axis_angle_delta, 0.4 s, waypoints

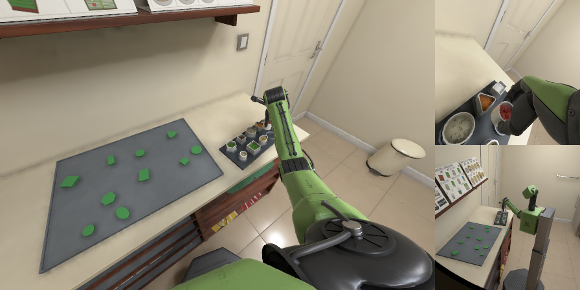R 610 -463 108, 0 0 -100, 58 -82 0, 38, tips 15 18 124, 24 71 125, 6 71 125, -10 43 56. Base. Head -18 48. Camera 126 -25 592, 64 -21 -74, -31 -95 0

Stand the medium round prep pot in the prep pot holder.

position: 0.0 0.2 0.1; rotation: 0.05 -0.01 1.00 0.5; gripper: 2.3; thumb: 0.1 2.0 -0.4; index: -0.1 -1.0 -0.2; middle: 0.0 -1.0 -0.3; ring: 0.0 0.0 0.0
base: 0.4 0.0 -2.4
head: 0.2 0.1
